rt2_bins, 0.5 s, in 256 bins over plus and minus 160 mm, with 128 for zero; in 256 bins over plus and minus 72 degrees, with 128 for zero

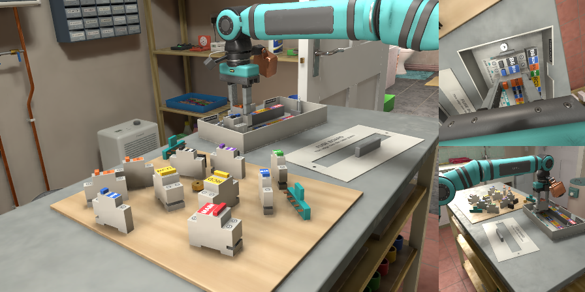R 924 28 88, 0 -1 -100, 99 -13 0, 42. Base. Camera 235 829 377, 65 -67 -35, -73 -68 -6

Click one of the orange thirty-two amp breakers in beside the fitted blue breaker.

0 127 129 102 128 128 128 180 128 128 128
